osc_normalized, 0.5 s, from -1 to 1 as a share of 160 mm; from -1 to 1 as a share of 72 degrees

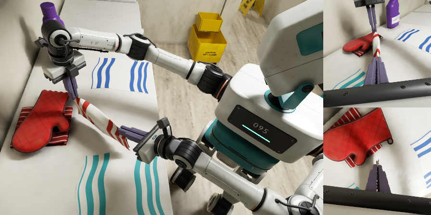R 420 -610 142, 0 0 -100, -100 -4 0, 3. L 409 -360 146, 4 -89 -45, -100 -4 0, 3. Camera 685 -77 765, -56 -31 -77, -61 78 13

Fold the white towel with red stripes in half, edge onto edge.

[-0.324, -0.013, -0.265, 0.007, -0.129, -0.005, 0.91, -0.315, -0.010, -0.281, 0.009, -0.069, -0.002, 0.98]
